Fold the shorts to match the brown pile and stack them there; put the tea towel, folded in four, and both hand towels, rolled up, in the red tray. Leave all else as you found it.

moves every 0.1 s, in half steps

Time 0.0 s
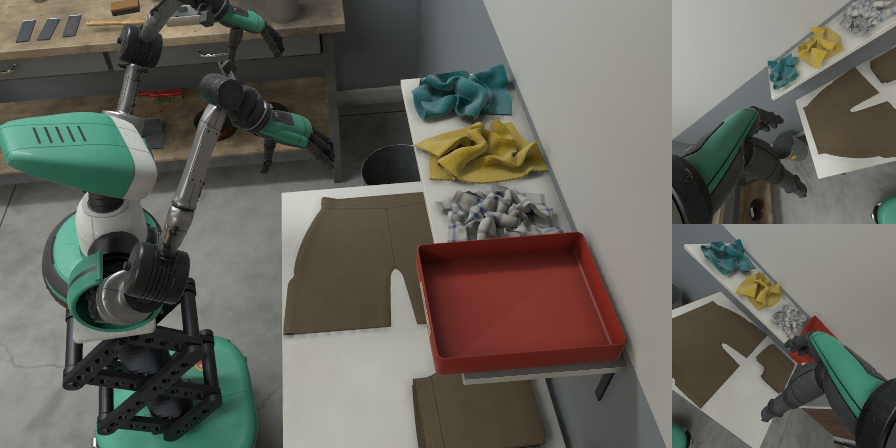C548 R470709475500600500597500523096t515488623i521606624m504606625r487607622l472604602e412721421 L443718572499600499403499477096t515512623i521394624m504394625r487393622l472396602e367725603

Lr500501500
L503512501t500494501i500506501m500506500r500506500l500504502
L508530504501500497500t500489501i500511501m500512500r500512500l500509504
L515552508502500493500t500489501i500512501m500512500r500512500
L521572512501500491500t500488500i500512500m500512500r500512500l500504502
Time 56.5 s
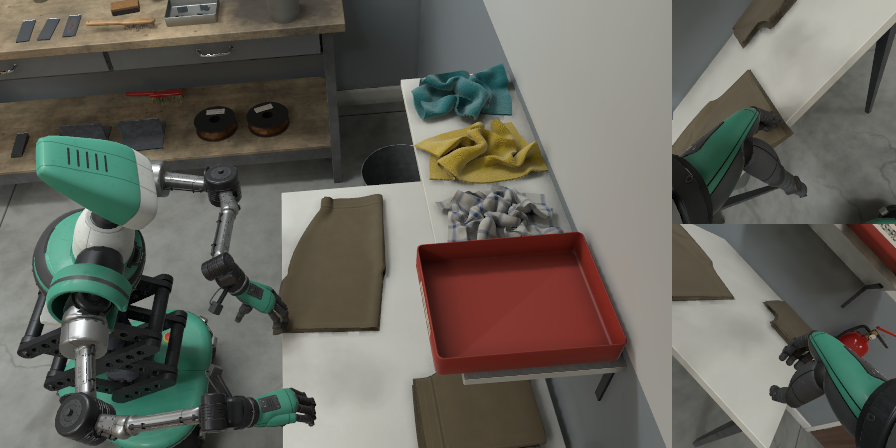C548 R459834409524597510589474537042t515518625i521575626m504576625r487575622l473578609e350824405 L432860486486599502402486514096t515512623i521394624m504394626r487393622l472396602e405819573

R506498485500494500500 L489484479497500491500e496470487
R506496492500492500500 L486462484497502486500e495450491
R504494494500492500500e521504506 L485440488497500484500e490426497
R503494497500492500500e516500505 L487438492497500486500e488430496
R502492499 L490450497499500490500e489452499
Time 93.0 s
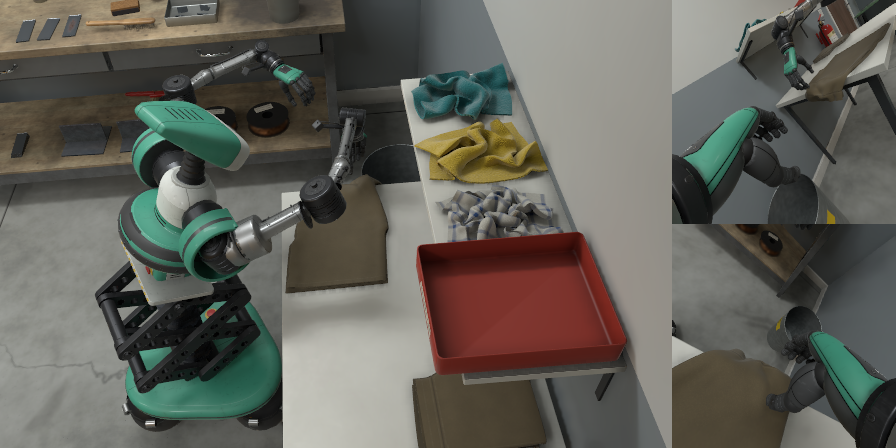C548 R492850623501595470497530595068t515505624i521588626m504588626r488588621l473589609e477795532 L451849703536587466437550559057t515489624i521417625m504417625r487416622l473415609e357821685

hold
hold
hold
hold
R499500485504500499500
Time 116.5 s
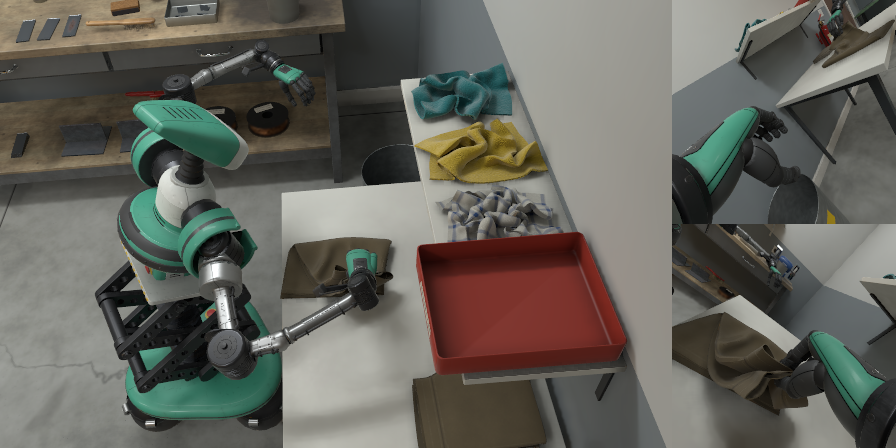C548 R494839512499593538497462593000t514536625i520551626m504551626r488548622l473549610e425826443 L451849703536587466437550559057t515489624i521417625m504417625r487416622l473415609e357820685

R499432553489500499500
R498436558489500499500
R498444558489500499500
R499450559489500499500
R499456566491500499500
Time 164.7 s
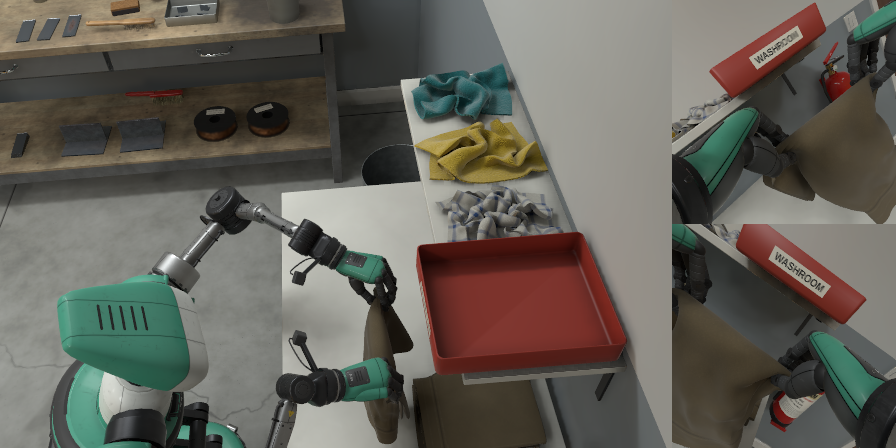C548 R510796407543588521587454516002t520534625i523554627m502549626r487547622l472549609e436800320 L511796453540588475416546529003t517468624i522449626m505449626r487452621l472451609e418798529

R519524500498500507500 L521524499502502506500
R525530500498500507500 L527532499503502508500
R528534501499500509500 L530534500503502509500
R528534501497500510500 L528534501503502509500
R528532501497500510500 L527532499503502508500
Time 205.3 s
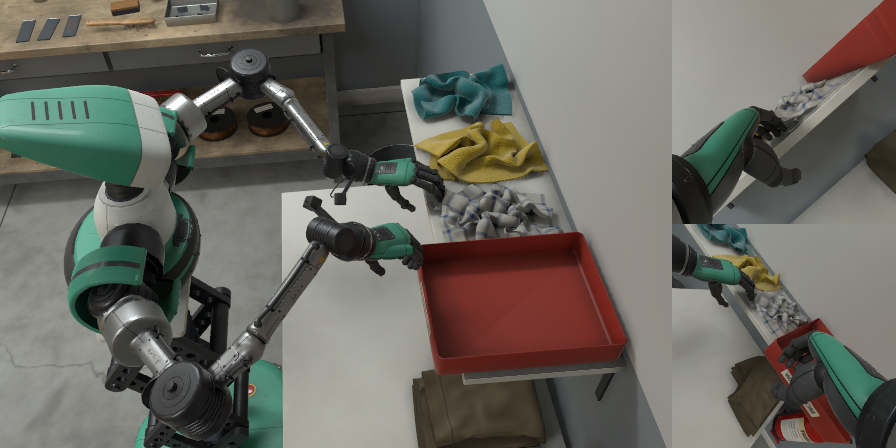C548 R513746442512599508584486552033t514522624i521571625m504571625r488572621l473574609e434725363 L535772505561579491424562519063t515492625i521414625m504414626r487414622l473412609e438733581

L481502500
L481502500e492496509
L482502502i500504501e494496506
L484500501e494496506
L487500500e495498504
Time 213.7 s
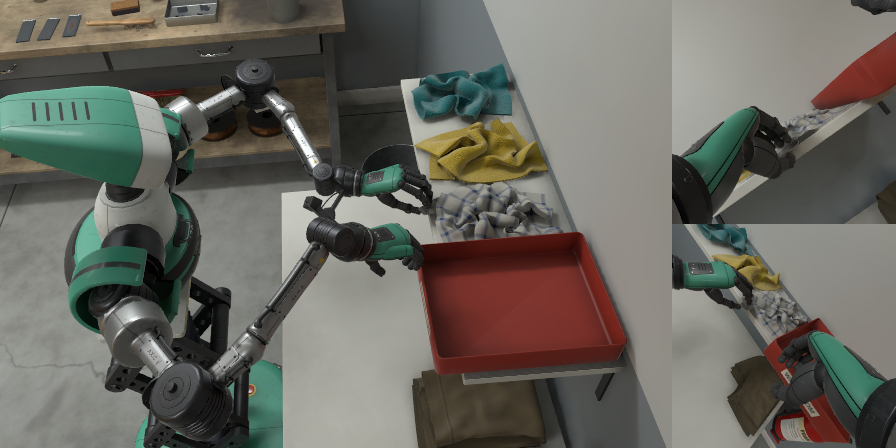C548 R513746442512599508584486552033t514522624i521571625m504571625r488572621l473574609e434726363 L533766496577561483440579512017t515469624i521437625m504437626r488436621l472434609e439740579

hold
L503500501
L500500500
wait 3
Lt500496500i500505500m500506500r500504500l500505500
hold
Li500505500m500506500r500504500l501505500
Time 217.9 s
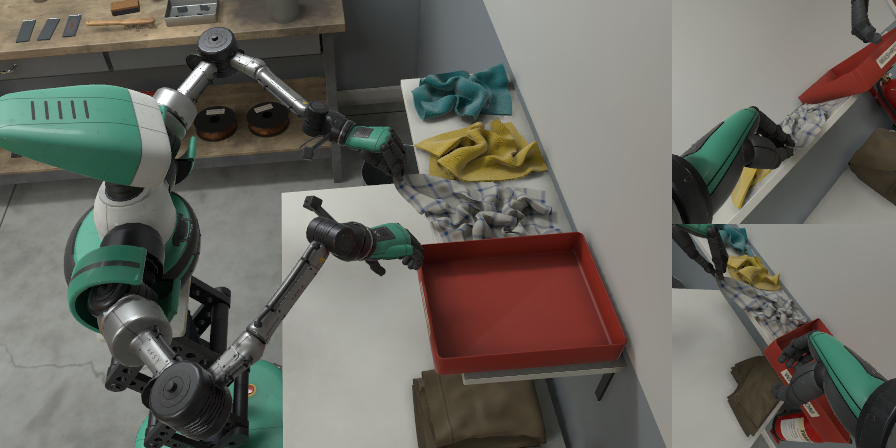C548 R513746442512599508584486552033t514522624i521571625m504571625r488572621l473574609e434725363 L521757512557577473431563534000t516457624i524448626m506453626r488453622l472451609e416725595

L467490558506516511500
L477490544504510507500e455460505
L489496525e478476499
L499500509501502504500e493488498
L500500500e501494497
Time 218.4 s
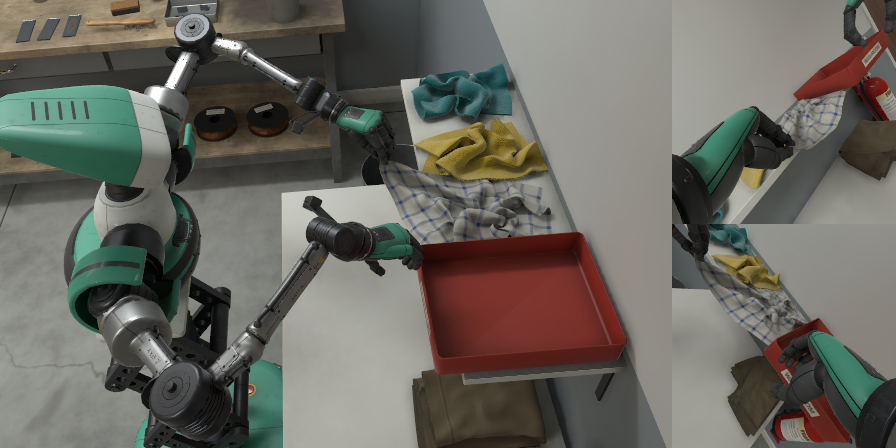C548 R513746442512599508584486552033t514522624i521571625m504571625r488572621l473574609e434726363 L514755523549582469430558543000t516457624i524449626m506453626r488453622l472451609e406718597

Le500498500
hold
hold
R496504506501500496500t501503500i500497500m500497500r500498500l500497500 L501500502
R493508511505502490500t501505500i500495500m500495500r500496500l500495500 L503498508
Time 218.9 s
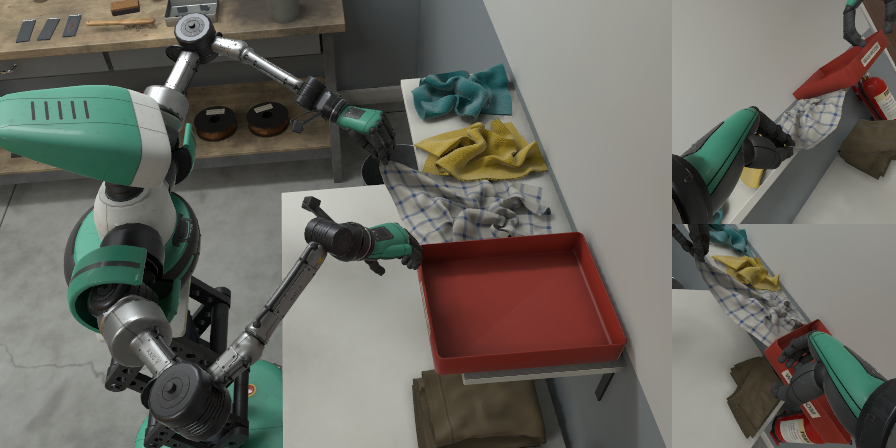C548 R513746443514599509584483552031t515524624i521570626m504569625r488571621l472572609e434726363 L514755524549582470430557543000t516457624i524449626m506453626r488453622l472451609e406717597

R493512517508504485500i500495500m500495500r500496500l500495500 L503496514501498502500e495506504
R491514522510504480500t500504500i500496500m500496500r500496500l500496500 L502496518503496501500e495508504
R490518527512504479500t500505499i500496499m500498499r500497500 L503498520e495508504
R492520526512506479500t500501500i500499500m500499500r500499500 L505496520501498502500e495506504
R494520527512506479500t500503499i500498499m500499499r500499500 L505498520501498504500e495506504
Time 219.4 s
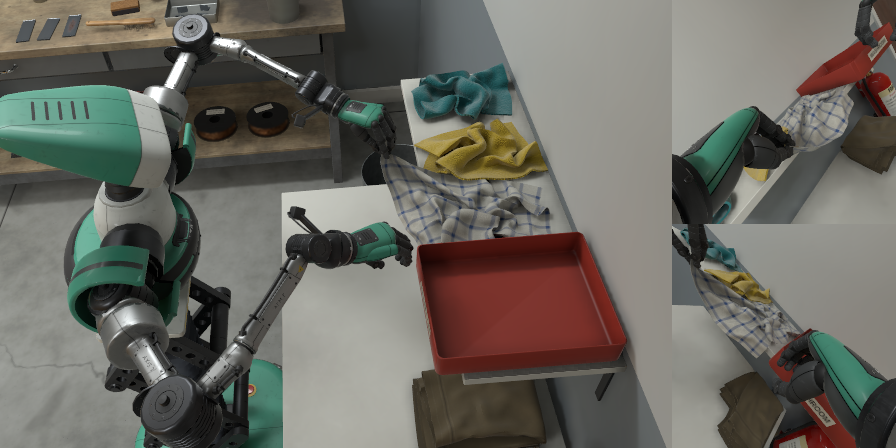C548 R511751449532593517582463545020t515529624i521564625m504565625r488566621l472568609e430729359 L515754529548583472428556542000t516457624i524449626m506453626r488453622l472451609e405719598

R494522527513504477500t501508498i500495499m500497499 L505496521e497508503
R496522527511504477500t500499500i500501500m500501500 L503496522501496502500e494514506
R496524527511504477500m500501501 L503498522e494514506
R500526530511504477500t499495502 L503498522501496502500e494514506
R505526528509506478500 L504498524501496502500e494516506
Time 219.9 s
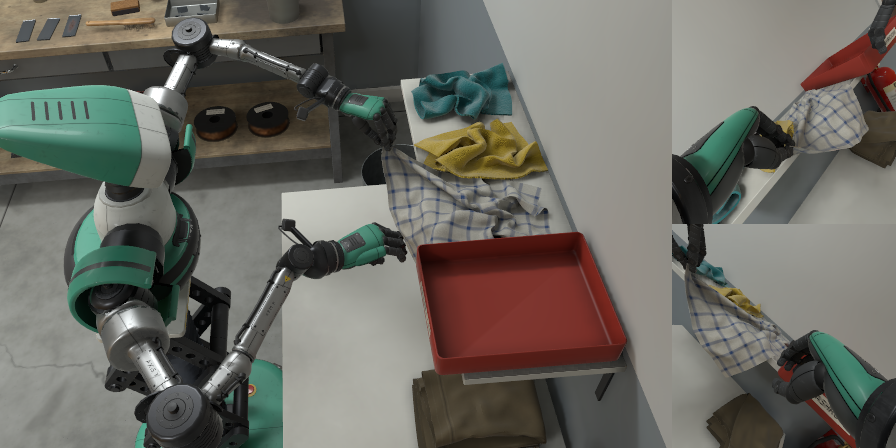C548 R511757457552582525573443536021t515529624i521565625m504565625r488566621l472567609e430735359 L516754534547584474426554540000t516457624i524449626m506453626r488453622l472451609e403722599

R510526528509506478500 L505498526503494501500e494516506
R512528528509506478500 L505500526
R512522523509504482500 L503496520500496500500
R508516516506502487500 L501498515
R503508509504502492500
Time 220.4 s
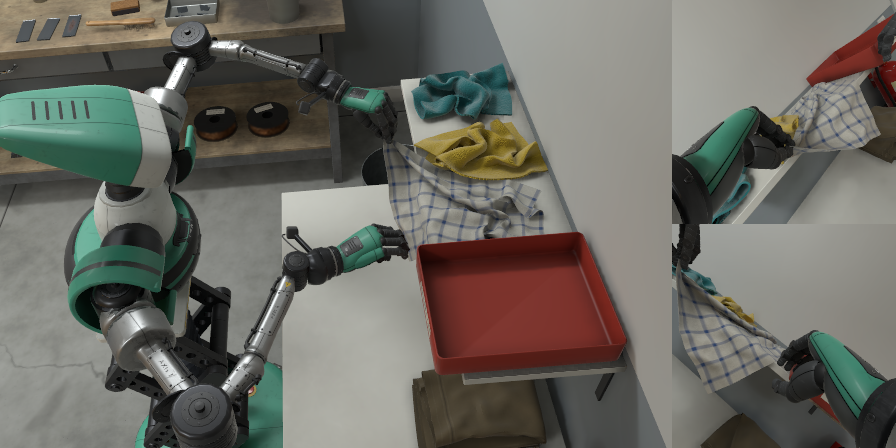C548 R514762463564571529565430529021t515529625i521565625m504565625r488566621l472567609e435742362 L517753540548585476425553538000t516457624i524449626m506453626r488453622l472451609e402725600

hold
hold
L500500500
hold
hold
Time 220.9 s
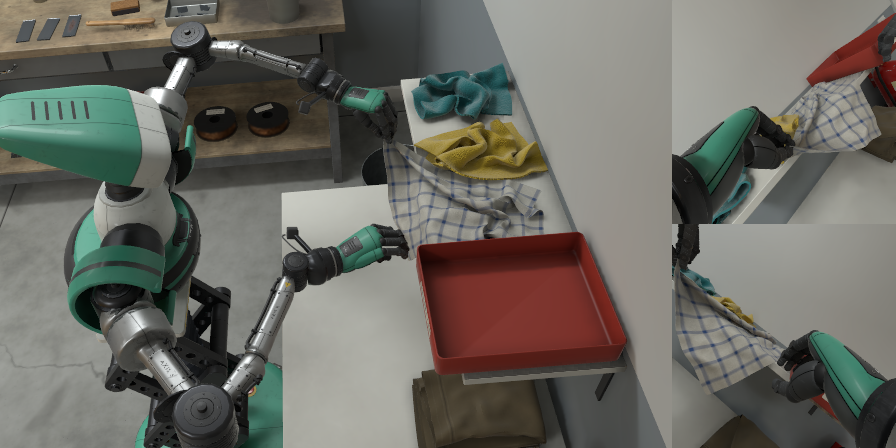C548 R515762463565570529565429528021t515529625i521565625m504565625r488566621l472567609e436743362 L517753540548585476425553538000t516457624i524449626m506453626r488453622l472451609e402725600

hold
R498498501
hold
hold
hold
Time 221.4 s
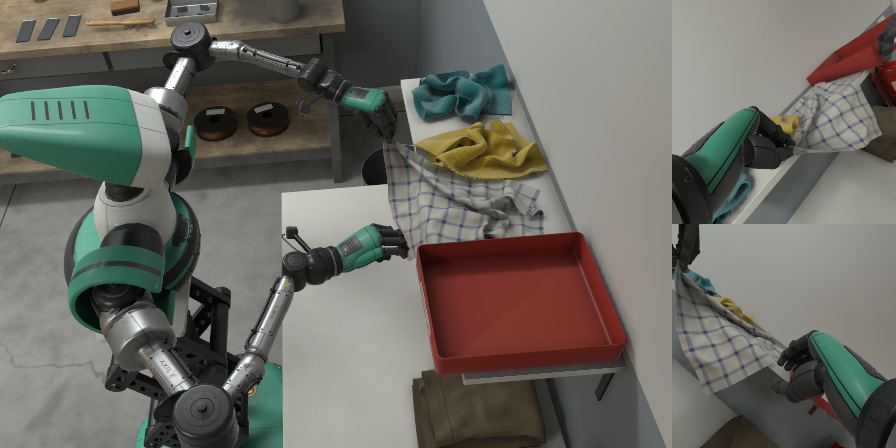C548 R514762463565570529565429528021t515529625i521565625m504565625r488566621l472567609e436743362 L517753540548585476425553538000t516457624i524449626m506453626r488453622l472451609e402725600

R513490506499504504500 L502500499e503508501
R529480516496508508500 Le504510501
R547474526496514512500 L506502500500498500500
R557472531495518516500 L508502497
R559472531496518518500e555462564 L508502497500498500500e508506499
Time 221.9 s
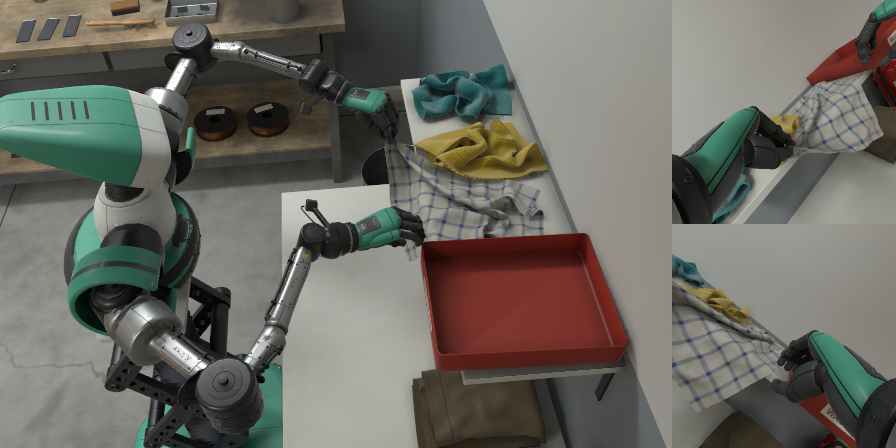C548 R524757469560578519575437523021t515529625i521565625m504565625r488566621l475559607e446739371 L518754539548585476424553538000t516457624i524449626m506453626r488453622l472451609e403726600

R561480526494518519500l499504501 L509504497e510508499
R570492519493516517500l497509503 L514506497501498502500e510506499
R572506518496512518500l497509502 L520508495501498502500
R564508514497508516500l499503500 L519506494500496500500
R553512514498506513500l499501500 L512504492
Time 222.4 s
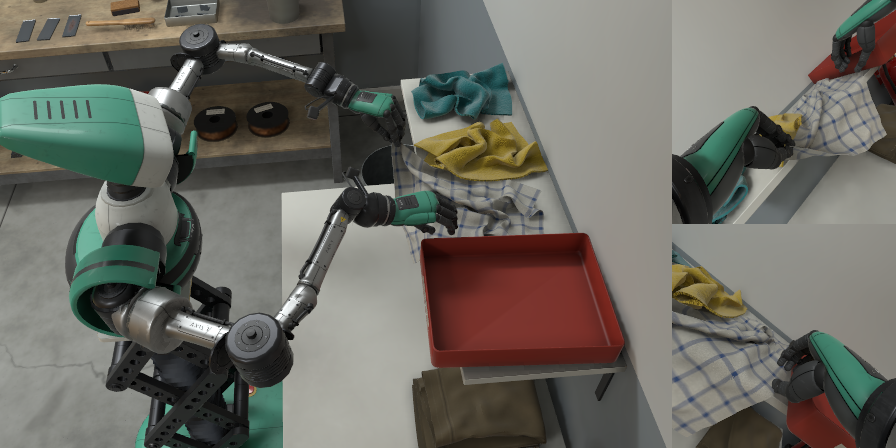C548 R540756474548587509586451516021t515529625i521565625m504565625r488566621l473568609e456732387 L522755539548585478423553536000t516457624i524449626m506453626r488453622l472451609e406726599

R539514510498506513500 L506502494499496498500
R527516506498504511500 L505500496
R518520502498502507500 L506500498500496500500
R511520501 L508502499
R504518499
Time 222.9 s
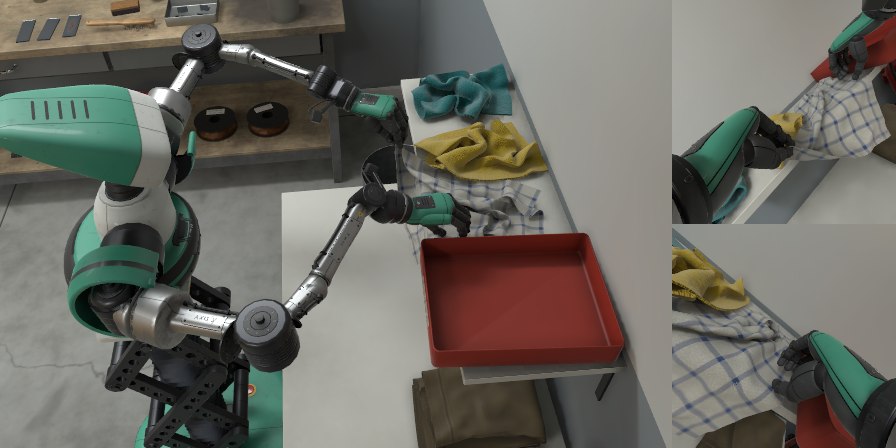C548 R546761476542591506590458514021t515529625i521565625m504565625r488566621l472567609e459733395 L523756538549585479422553534000t516457624i524449626m506453625r488453622l472451609e408726598

R501516497 L504500499500498500500
R499514498
R500516500e500500500 L500500500
R502514499t500497500
Rt500495501
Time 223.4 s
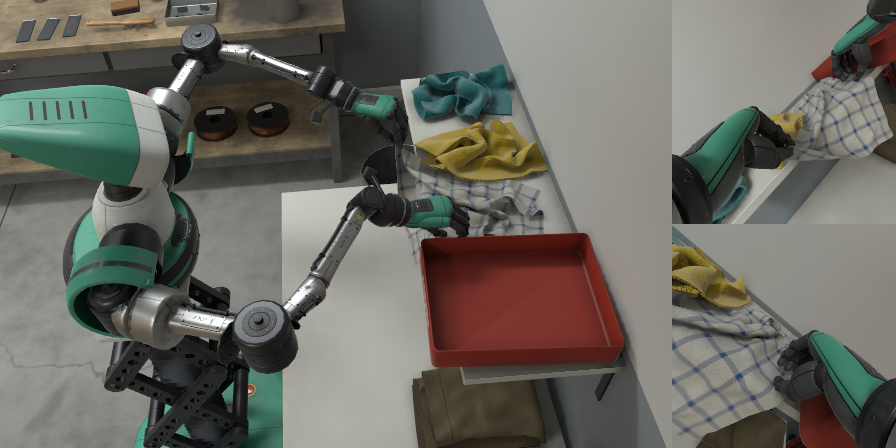C548 R545763476542590507589457514016t515534623i521565625m504565625r488566621l472567609e459733395 L523756538549585479422553533000t516457624i524449626m506453625r488453622l472451609e409726598

Rt500493501
Rt500492502
Rt500491502
Rt501491502
Rt500490502
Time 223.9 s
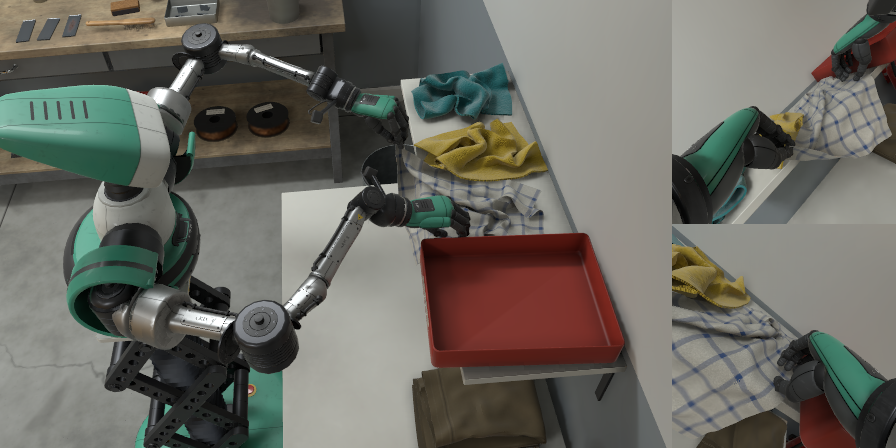C548 R545763476542590507589457514017t515533623i521565625m504565625r488566621l472567609e459733395 L523756538549585479422553533000t516457624i524449626m506453625r488453622l472451609e409726598

Rt500489502 L504502499
Rt500488502
hold
Rt500487503
hold
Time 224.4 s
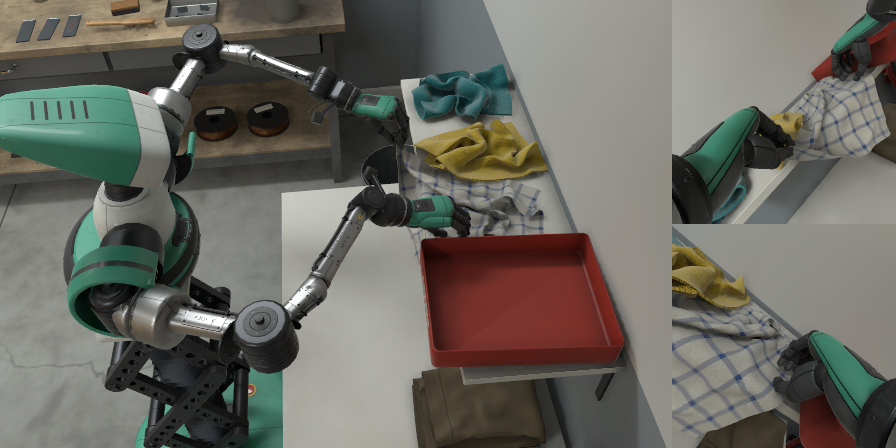C548 R546762476542590507589457514018t515532624i521565625m504565625r488566621l472567609e459733395 L524756538549585479422553533000t516457624i524449626m506453625r488453622l472451609e409726598

Rt501486503
hold
Rt500485502
R503512501t500485502
R505512503t500484502
R510510503
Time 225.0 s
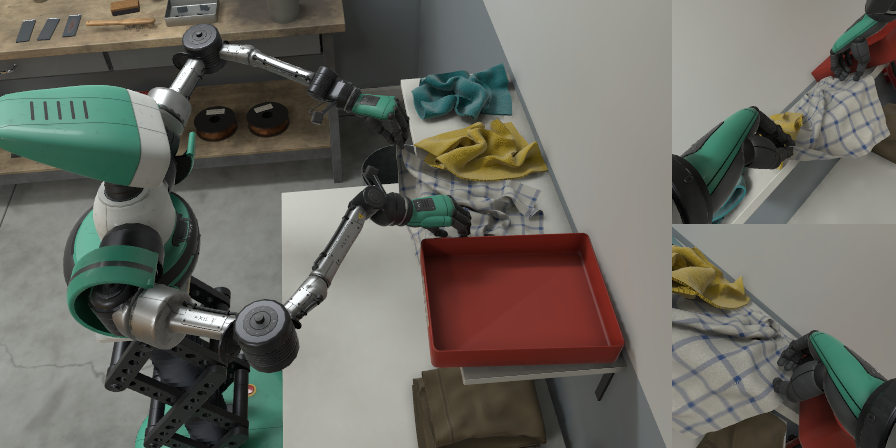C548 R546762476542590507589457514020t515530624i521565625m504565625r488566621l472567609e460733395 L524756538549585479422553533000t516457624i524449626m506453625r488453622l472451609e409726598

R516508505t501485502
R523508505
R527512506
R532516506t502494501
R536516507t502497501
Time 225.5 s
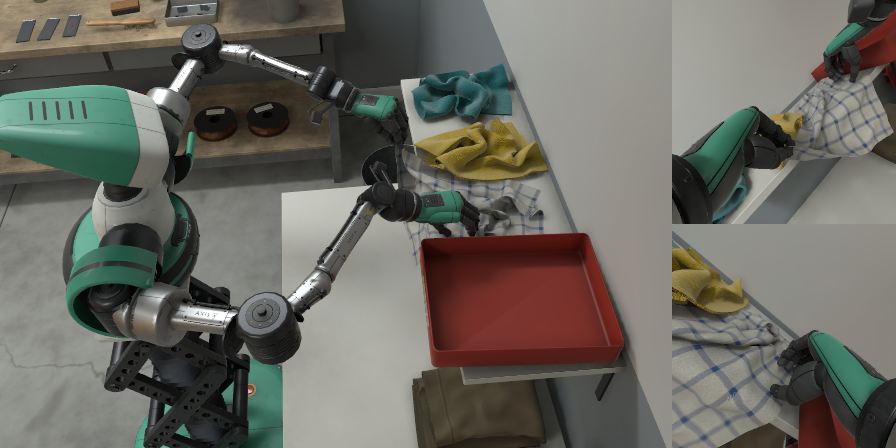C548 R551761477542591507590458514029t514521625i521565625m504565625r488566621l472567609e461733399 L523756538549585479422553533000t516457624i524449626m506453625r488453622l472451609e409726598

R538516506t502499501
R540516506t502500500
R542516505t502501500
R544516504t501501500
R548512505t501500500
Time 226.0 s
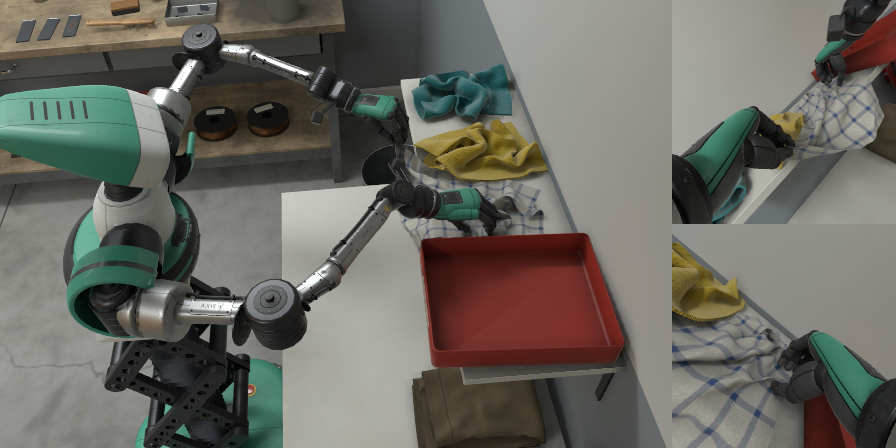C548 R560761479541591507590458514024t516526625i521565625m504565625r488566621l472567609e463734407 L523756538549585479422553533000t516457624i524449626m506453625r488453622l472451609e409726598

R550512504t500499500
R553510505t499499500e506504549
R556510504e505502559
R552508504
R541508503
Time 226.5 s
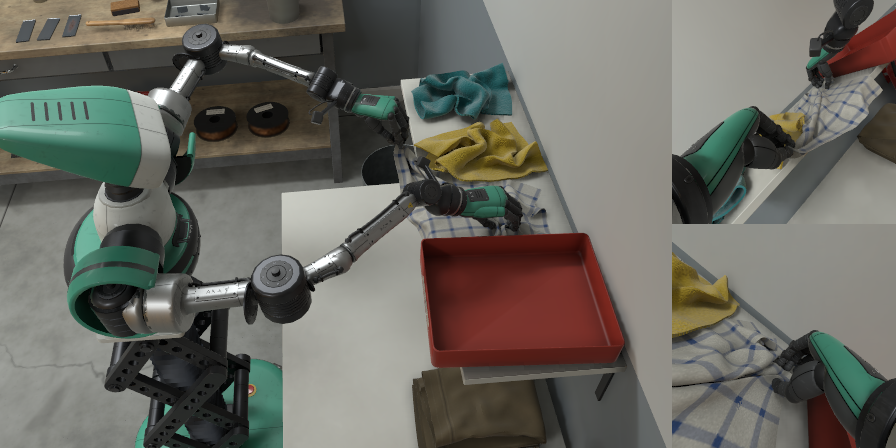C548 R573762481541591507590458514021t516529624i521565625m504565625r488566621l472567609e464735421 L524756538549585479422553533000t516457624i524449626m506453625r488453622l472451609e409726598

R528508501t499497501
hold
hold
R504508499t499497500
hold
hold
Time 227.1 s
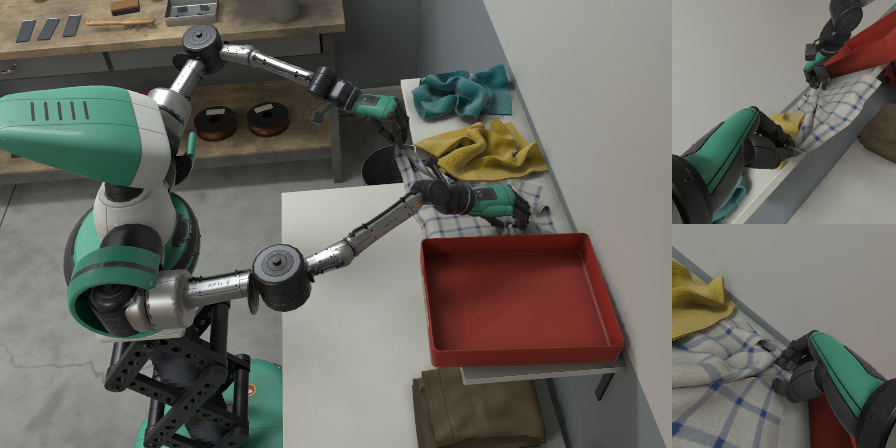C548 R576762481542591507590458514020t515529624i521565625m504565625r488566621l472567609e464735426 L524756538549585479422553533000t516457624i524449626m506453625r488453622l472451609e409726598

hold
Rt499496501
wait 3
R503506503 L502500506
R504506511 L502500512
R505506520 L503500520500498500500
R503506527 L505502526
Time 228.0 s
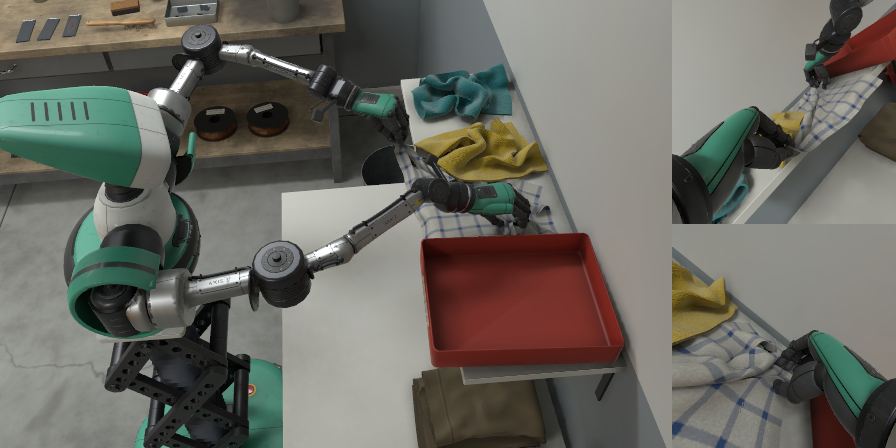C548 R577762483542591507590458514021t513529624i521565625m504565625r488566621l472567609e464736430 L524756540549585480422553533000t516457624i524449626m506453625r488453622l472451609e408726599

R502506531t502496501 L504502530
R502506531 L501502529500498500500e491498503
R500506525 L501500523
R499506517t503496501 L503498516
R501506508 L503502508
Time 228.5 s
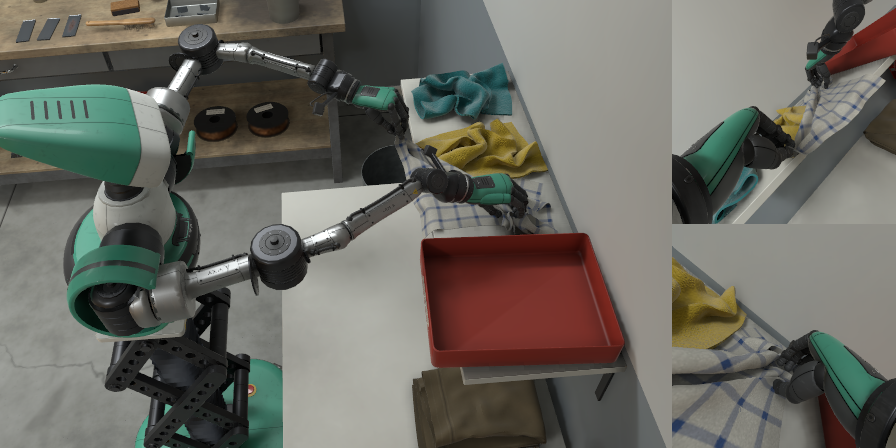C548 R577762489542591507589458514021t514529624i521565625m504565625r488566621l472567609e462735439 L524756546550585480422553532000t516457624i524449626m506453625r488453622l472451609e406727599

Rt503497501
hold
Rt503497501
R501506504
hold
hold
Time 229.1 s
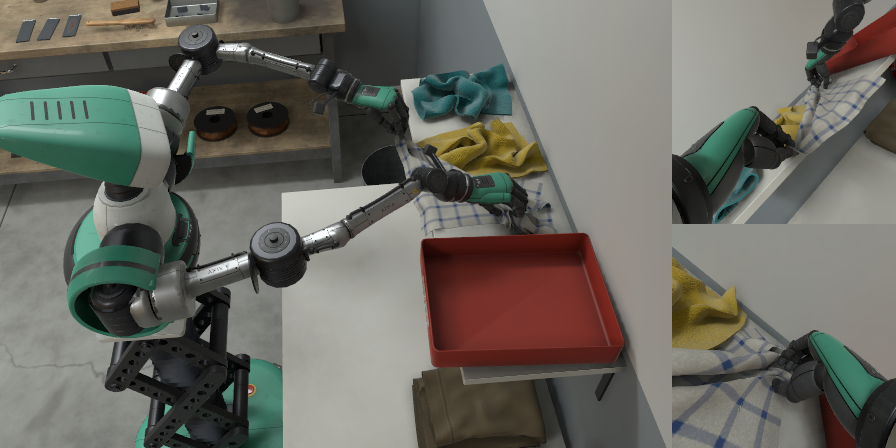C548 R577762490542591507589458514020t515529625i521565625m504565625r488566621l472567609e462735440 L524756547550585480422553532000t516457624i524449626m506453625r488453622l472451609e406727599

Rt502496501
Rt502493501i500502501m500502500r500502500l500502500
R501496502t501489501i500505501m500505500r500505500l500505500
R501486502t501488500i500505500
R497474499t500490500
R493464498t499498500 L498500501
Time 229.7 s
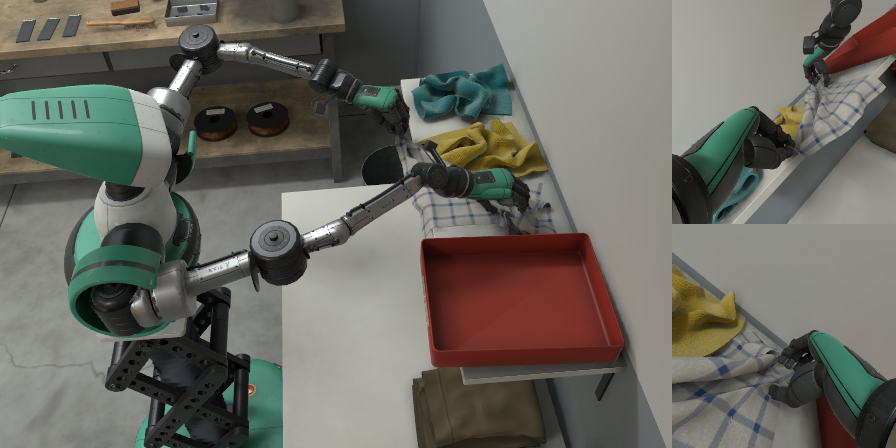C548 R577758490542591507590458514037t516518625i521570625m504570626r488570621l472572609e462734440 L525757547549585480422553532000t516457624i524449626m506453625r488453622l472451609e406727599

R488464496t499504500
R482472496501500497500t499506500
R470482493502500493500
R456490494501498489500
R438496491502496487500e501488396 Le498500501
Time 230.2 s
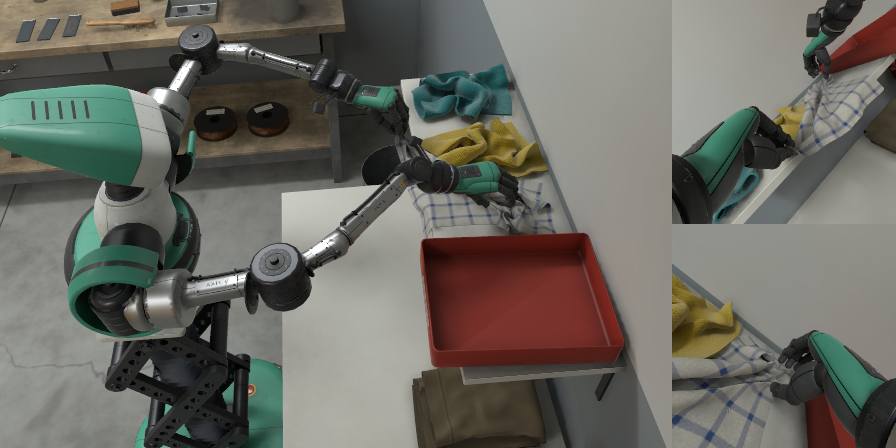C548 R569752489548588507586452514031t515523625i521570625m504570626r488570621l472572609e464731424 L524757547549585480422553532000t516457624i524449626m506453625r488453622l472451609e406727600

R416498490504496486500e494490394
R401498489504496486500e488496401
R399496490502496487500e482496415
R405500488503498484500
R411510488504498482500
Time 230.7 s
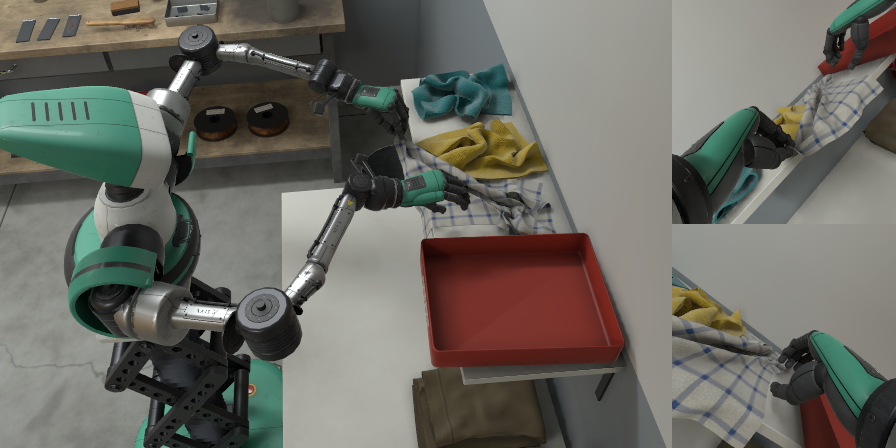C548 R544752485561579512577438514031t515524625i521570625m504570626r488570621l472572609e460730399 L524757547549585480422553532000t516457624i524449626m506453625r488453622l472451609e406727600

R416514488503496478500
R419522485503496478500e481522451
R423526486505496477500e483522461
R434528486504498475500
R450532489504498475500
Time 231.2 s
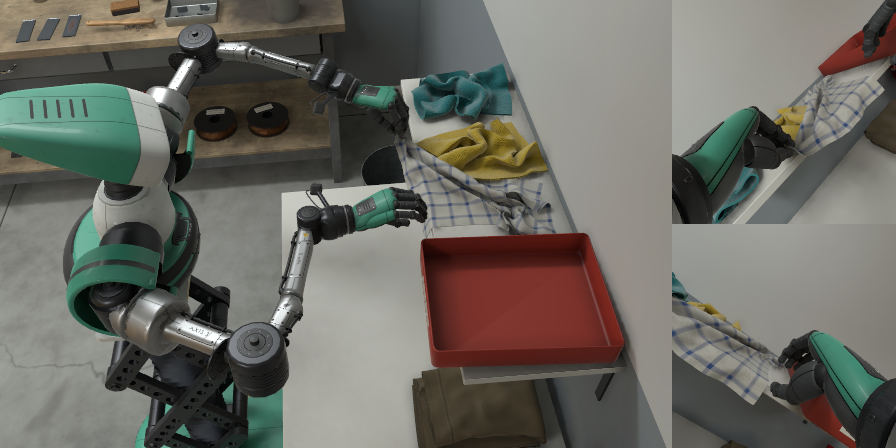C548 R525757481576562517561422513031t515524625i521570625m504570626r488570621l472572609e456737386 L524756547550585480422553532000t516457624i524449626m506453625r488453622l472451609e406726599

R470534493504498475500
R485532494504498475500
R494534496504498475500
R496534495504498475500e501530504
R497536497504498475500
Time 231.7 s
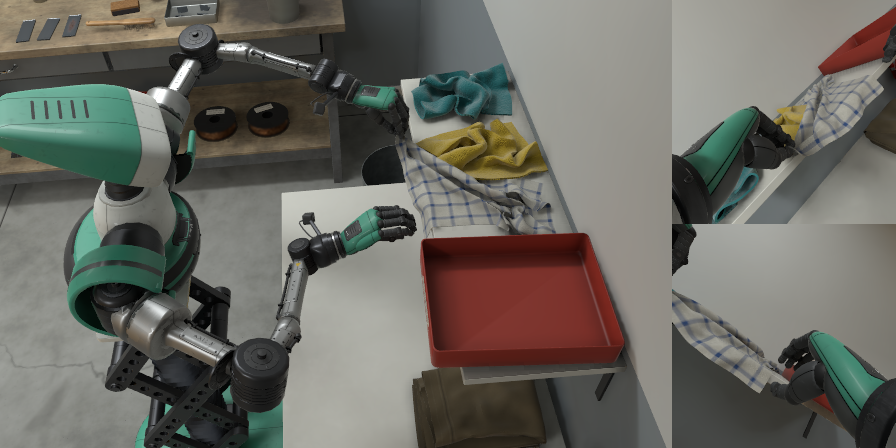C548 R522764480587544520543410510031t515524625i521570625m504570626r488570621l472572609e455746384 L524757547550585480422553532000t516457624i524449626m506453625r488453622l472451609e406727599

R497534497505498477500
R497526499504498482500
R498518501502500489500
R498508501502500493500
R500502500
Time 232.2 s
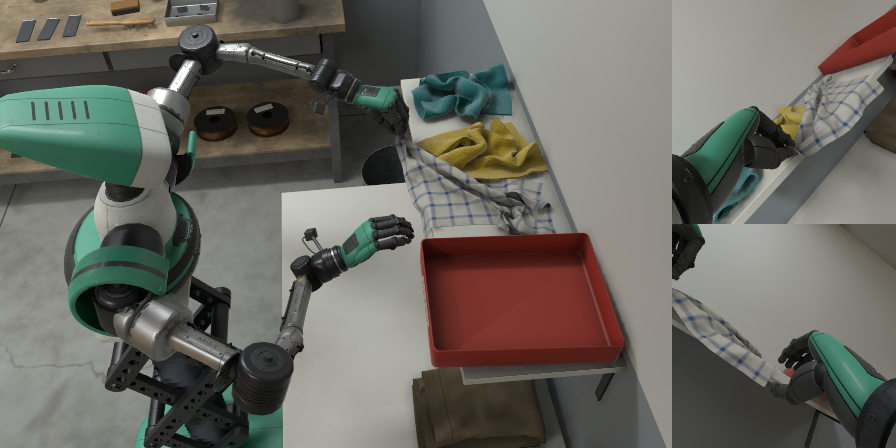C548 R522770479593530523529405507031t515524625i521570625m504570626r488570621l472572609e455753386 L524757547549585480422553532000t516457624i524449626m506453625r488453622l472451609e406727600

R500500500500500500500
R500500500
Rt500497500i500503500m500504500r500504500l500504500
R503500501499500498500t500491500i500509500m500509500r500509500l500509500
R506502504501500496500t500490500i500510500m500510500r500510500
R506504506502500493500i500507500l500507500
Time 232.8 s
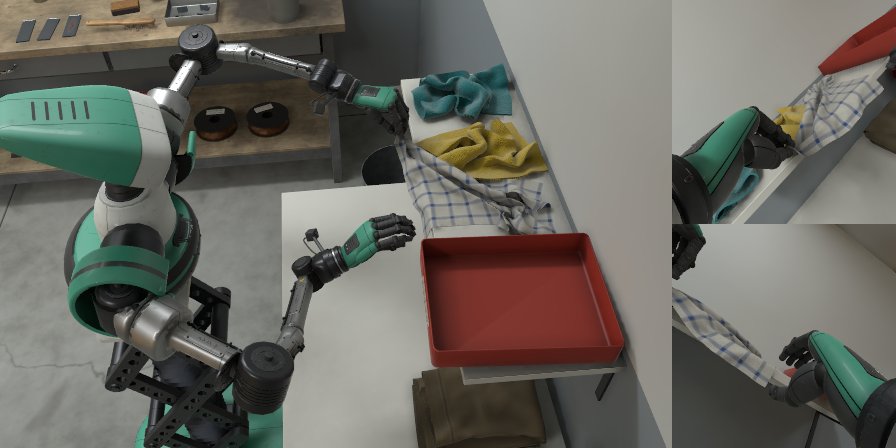C548 R522770480593529523528404507046t515517625i521578625m504577626r488578621l472580609e455753387 L524757547549585480422553532000t516457624i524449626m506453625r488453622l472451609e406727600

R509506508501500491500
R510506509503500490500
R509504508503500490500
R509504508501500491500
R509504508502500493500
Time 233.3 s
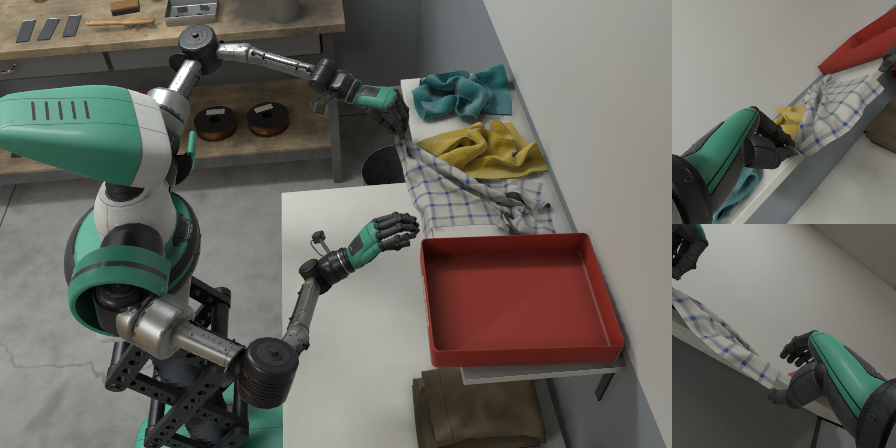C548 R525771482595521523520402505052t515513625i521580625m504580626r488581621l472583609e457756391 L524757547549585480422553532000t516457624i524449626m506453625r488453622l472451609e406727600

R508504506502500493500
R508502504e506498511
R512502504
R521498506
R530498507 L500498500
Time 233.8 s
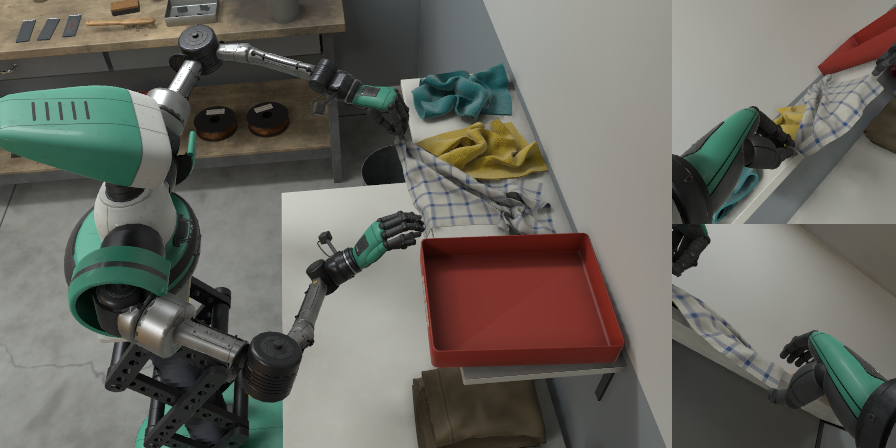C548 R528772483596517523517402504052t515513625i521580625m504580626r488581621l472583609e458757394 L524757547549585480422553532000t516457624i524449626m506453625r488453622l472451609e406727600

R536498507
R539498508
R534498507
R527498506e505496515
R516498505e504494513
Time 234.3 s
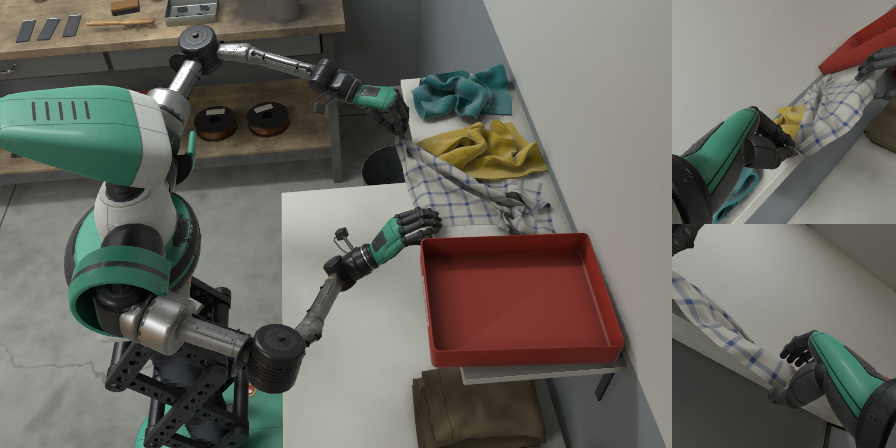C548 R538771486596517523517402504052t515513625i521580625m504580626r488581621l472583609e460757399 L524757547549585480422553532000t516457624i524449626m506453625r488453622l472451609e406727599

R507498502
hold
hold
hold
R500504500
R500508500
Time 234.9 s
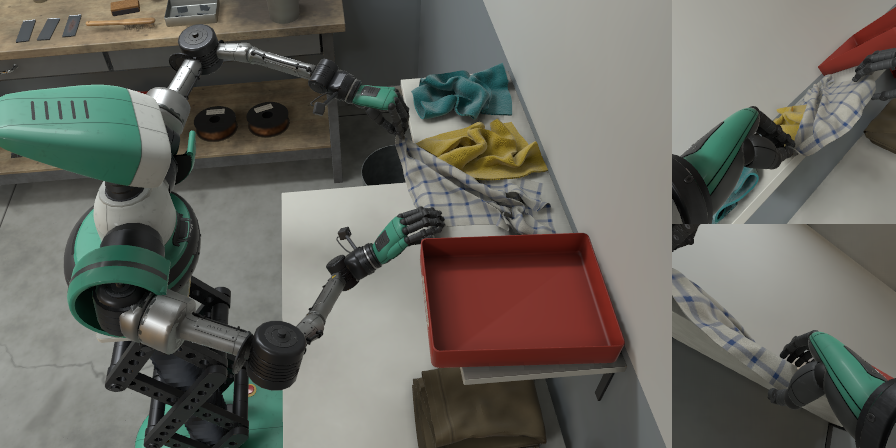C548 R539772486596518523517402504052t515513625i521580625m504580626r488581621l472583609e460756400 L524757547549585480422553532000t516457624i524449626m506453625r488453622l472451609e406727599

R498510501
R498510501
hold
hold
hold
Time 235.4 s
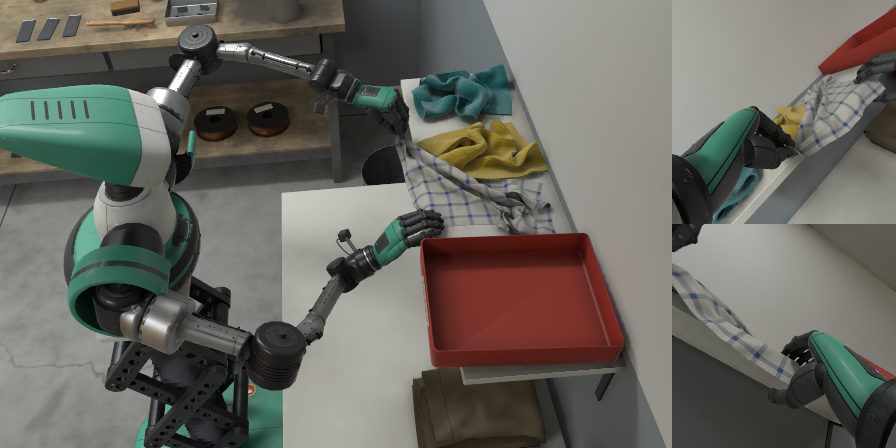C548 R539773486596517523517402504052t515513625i521581625m504581626r488581621l472583609e460758400 L524756547549585480422553532000t516457624i524449626m506453625r488453622l472451609e406727599

hold
Ri500499500
hold
R500498500m500499499
R500494500
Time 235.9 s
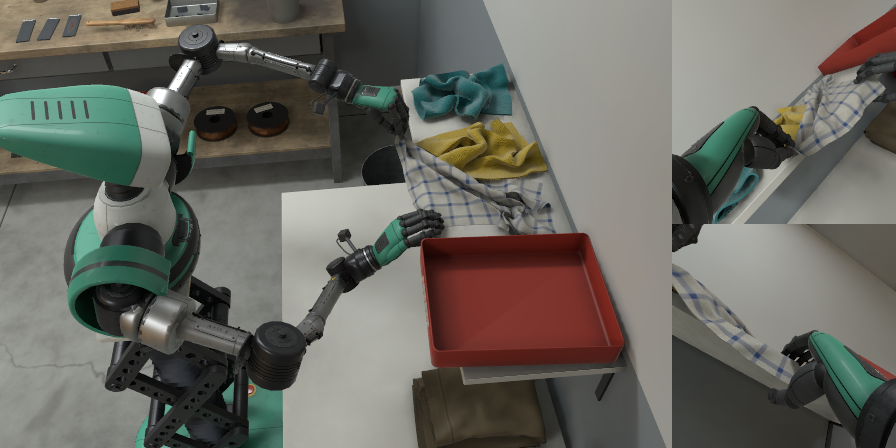C548 R539773486596517523517402504053t515513625i521581625m504581625r488581621l472583609e460758400 L524757547549585480422553532000t516457624i524449626m506453625r488453622l472451609e406727599

R497488499
R497484499
R496482499m500500501
R494482500
R489482499
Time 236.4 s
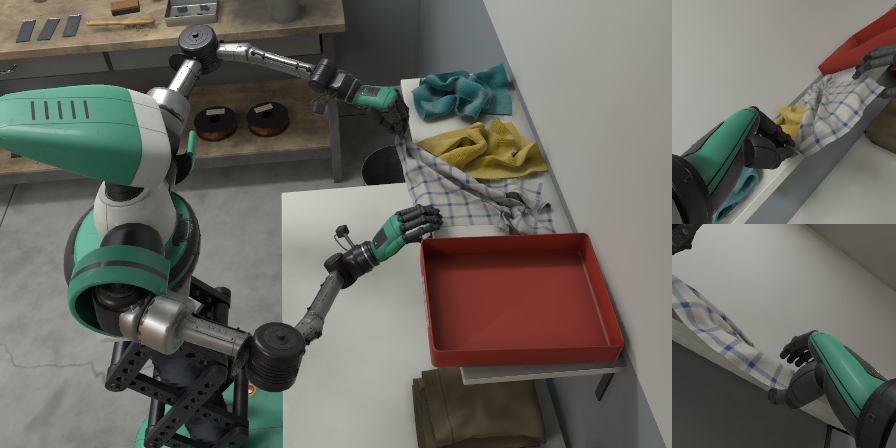C548 R538770486596518523517402504052t515513625i521580625m504580625r488581621l472583609e459756399 L524757547549585480422553532000t516457624i524449626m506453625r488453622l472451609e406727599

R487484498
R487486498
R487486498e499490492
R487488498e499490492
R489490499e501492496
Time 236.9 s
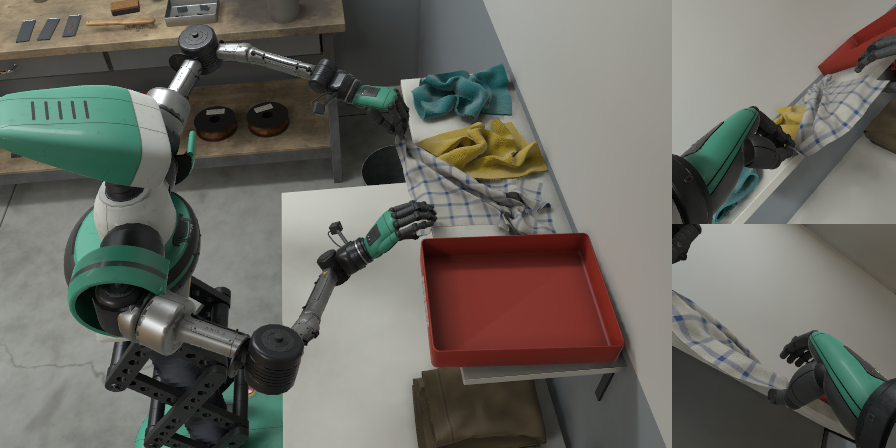C548 R534766485596518523517402504052t515513625i521580625m504580626r488581621l472583609e459754396 L524757547549585480422553532000t516457624i524449626m506453625r488453622l472451609e406727599

R494494500
hold
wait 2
R498500501t500502500i500498500m500497500r500498500l500498500
Rt500505500i500495500m500495500r500495500l500495500
R497500499i500495500m500495500
